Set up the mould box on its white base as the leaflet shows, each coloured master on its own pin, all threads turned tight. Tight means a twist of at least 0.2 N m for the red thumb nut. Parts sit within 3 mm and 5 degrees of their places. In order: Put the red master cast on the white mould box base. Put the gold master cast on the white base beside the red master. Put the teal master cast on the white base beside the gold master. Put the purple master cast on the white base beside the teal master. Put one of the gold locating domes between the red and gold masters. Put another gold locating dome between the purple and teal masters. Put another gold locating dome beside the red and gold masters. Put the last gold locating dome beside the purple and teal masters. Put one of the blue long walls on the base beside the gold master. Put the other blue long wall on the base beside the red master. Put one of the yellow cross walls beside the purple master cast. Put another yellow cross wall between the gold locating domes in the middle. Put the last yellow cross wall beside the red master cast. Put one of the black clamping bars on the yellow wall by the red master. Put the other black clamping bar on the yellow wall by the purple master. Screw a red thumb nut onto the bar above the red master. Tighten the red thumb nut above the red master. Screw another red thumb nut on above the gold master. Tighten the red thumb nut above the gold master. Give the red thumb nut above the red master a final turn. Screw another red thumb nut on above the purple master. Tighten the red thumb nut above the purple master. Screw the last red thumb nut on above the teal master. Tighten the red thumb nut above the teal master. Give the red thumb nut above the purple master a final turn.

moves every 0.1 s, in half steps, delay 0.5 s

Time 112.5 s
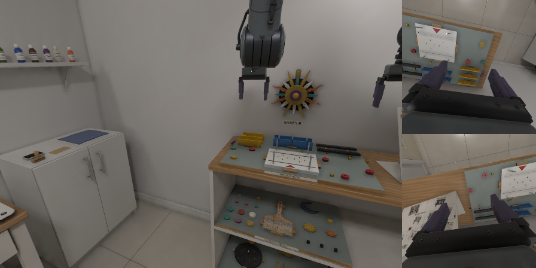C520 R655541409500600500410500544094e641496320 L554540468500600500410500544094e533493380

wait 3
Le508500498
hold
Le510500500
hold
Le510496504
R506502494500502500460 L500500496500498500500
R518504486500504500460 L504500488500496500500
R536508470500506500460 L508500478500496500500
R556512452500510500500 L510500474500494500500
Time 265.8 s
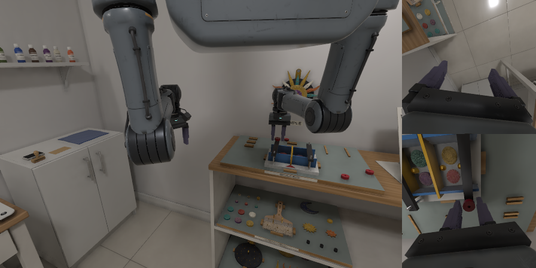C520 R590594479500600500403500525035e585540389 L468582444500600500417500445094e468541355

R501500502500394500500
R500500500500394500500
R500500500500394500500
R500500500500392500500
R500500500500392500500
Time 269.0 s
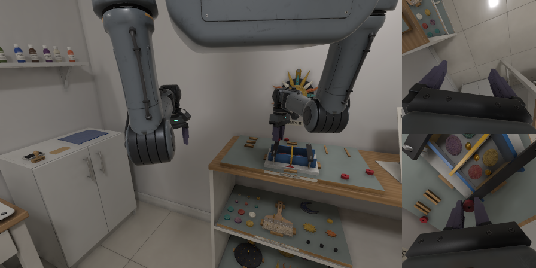C520 R591594479500600500410500457025e585540389 L468582444500600500417500445094e468541355

R502500503502610499500
R502500503500610500500
R502500503500610500500
R503500501502610499500
R503500501502610499500
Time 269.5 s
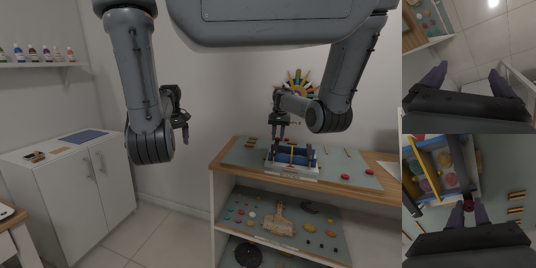C520 R590594479500600500423500564025e587540390 L468582444500600500417500445094e468541355

R503500501500608500500
R503500501500608500500
R503500501500608500500
R502500499500602500510
R502500499500576500500e500496507
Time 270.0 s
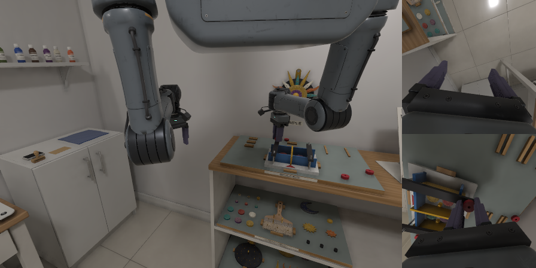C520 R590594479500600500506500600025e588539393 L468582444500600500417500445094e468541355

R500500500500546500500
R500500500500522500500
R500500500
hold
hold
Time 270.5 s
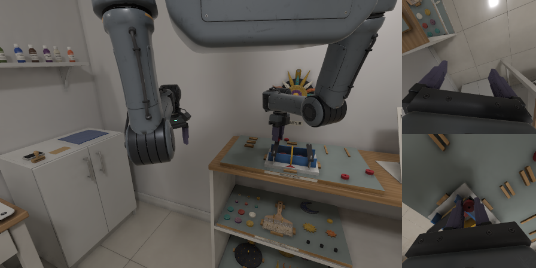C520 R590594479500600500589500546025e589537399 L468582444500600500417500445094e468541355

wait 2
R500500500500454500500
R500500500500408500500
R499500498500394500500
R500500500500392500500
R500500500500392500500
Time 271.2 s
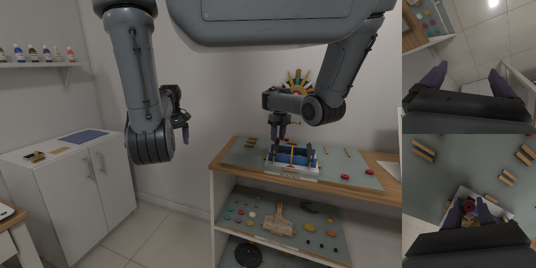C520 R591594479500600500597500526035e588537399 L468582444500600500417500445094e468541355

R500500500500394500500
R500500500501394502500
R499500498501394502500
R500500500502394499500
R500500500502394499500
